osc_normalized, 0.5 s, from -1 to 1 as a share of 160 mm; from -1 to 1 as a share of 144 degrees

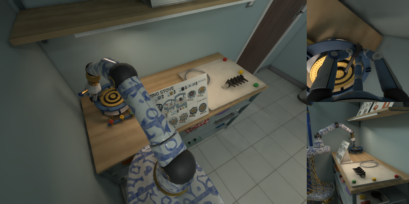R 687 219 933, 20 30 -93, 98 1 21, 2, tips 0 -14 146, 5 5 145, -5 5 146. Base. Camera 7 117 1600, 55 -28 -79, -46 -89 0

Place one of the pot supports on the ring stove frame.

[-0.029, -0.001, -0.006, -0.002, 0.005, 0.003, 0.82, 0.000, 0.000, 0.000, 0.000, 0.000, 0.000, 0.000, 0.000, 0.000, 0.000, 0.000, 0.000]
